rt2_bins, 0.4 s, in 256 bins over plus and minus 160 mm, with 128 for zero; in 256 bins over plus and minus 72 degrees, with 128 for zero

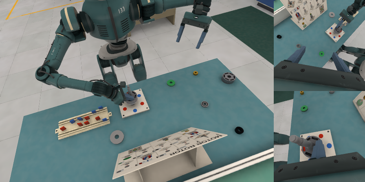R 452 -23 915, -3 65 -76, 100 5 0, 0. L 414 302 1158, 29 -42 -86, -83 -56 0, 90. Base. Camera 935 -53 1591, -61 9 -79, 28 95 -11

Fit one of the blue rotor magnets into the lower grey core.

0 131 122 129 128 128 128 255 128 128 128 128 128 128 46 128 128 128
